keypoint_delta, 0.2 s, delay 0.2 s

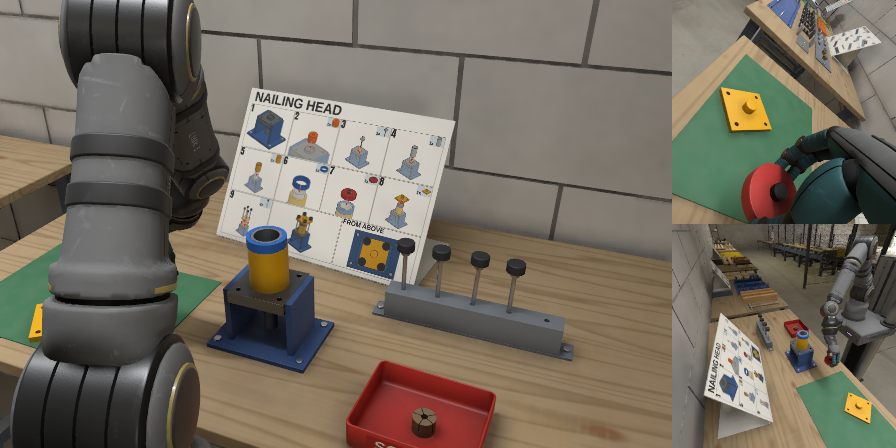R -255 487 757, 2 100 -2, -76 3 64, 44, tips 13 11 104, 20 68 105, 5 68 105. Base. Camera 605, 0 47 88, 100 0 0

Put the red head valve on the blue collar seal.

R571418507488499494522502486t501520497i499489499m500491498 B500500500
